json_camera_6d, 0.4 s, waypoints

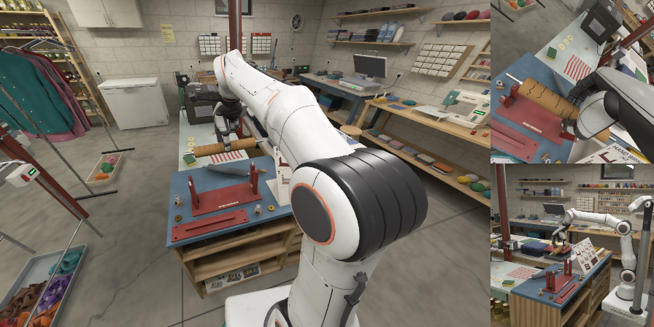R -81 -77 670, 6 87 48, -30 -44 84, 37, tips 21 37 177, 33 96 178, 8 96 178, -15 61 79, -31 59 72. Base. Camera 675, 0 -79 -62
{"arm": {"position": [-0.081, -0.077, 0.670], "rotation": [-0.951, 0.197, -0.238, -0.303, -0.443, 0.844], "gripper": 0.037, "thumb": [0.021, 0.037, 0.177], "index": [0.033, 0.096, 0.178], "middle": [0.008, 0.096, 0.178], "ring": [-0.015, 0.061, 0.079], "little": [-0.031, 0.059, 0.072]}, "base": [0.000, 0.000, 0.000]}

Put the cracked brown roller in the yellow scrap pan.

{"arm": {"position": [-0.079, -0.079, 0.670], "rotation": [-0.951, 0.193, -0.241, -0.303, -0.443, 0.844], "gripper": 0.023, "thumb": [0.025, 0.078, 0.163], "index": [0.031, 0.074, 0.171], "middle": [0.008, 0.078, 0.171], "ring": [-0.015, 0.062, 0.079], "little": [-0.030, 0.059, 0.073]}, "base": [0.023, -0.091, -0.002]}
